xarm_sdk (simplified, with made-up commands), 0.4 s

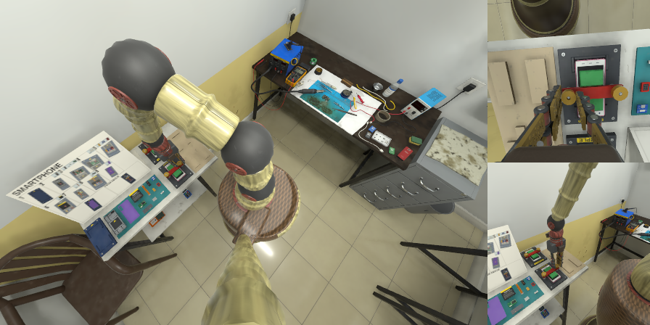R 483 36 886, 0 0 -100, 27 96 0, 25. Camera 4 143 1736, 18 -32 -93, -87 -49 0
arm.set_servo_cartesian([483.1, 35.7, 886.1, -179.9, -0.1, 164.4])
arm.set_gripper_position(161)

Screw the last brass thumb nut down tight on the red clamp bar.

arm.set_servo_cartesian([483.2, 36.0, 885.6, -179.8, -0.1, 118.2])
arm.set_gripper_position(126)
